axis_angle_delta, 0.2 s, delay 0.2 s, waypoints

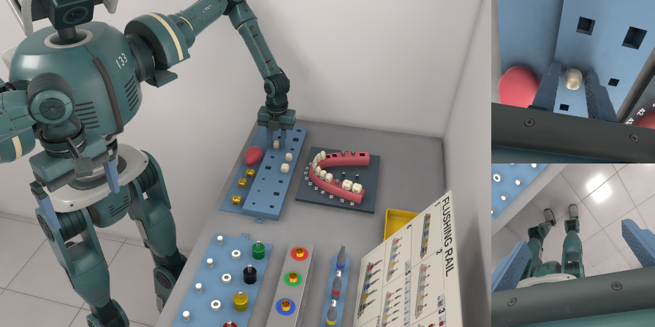R 358 -213 370, 0 0 -100, 0 -100 0, 110. L 214 502 39, 0 1 -100, 90 43 0, 31. Base. Camera 982 -467 923, -54 58 -62, 74 67 -3

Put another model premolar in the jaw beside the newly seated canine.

left position: 0.0 0.0 0.0; rotation: 0.08 -0.04 -1.00 0.7; gripper: 0.0
base: 0.0 0.0 0.0
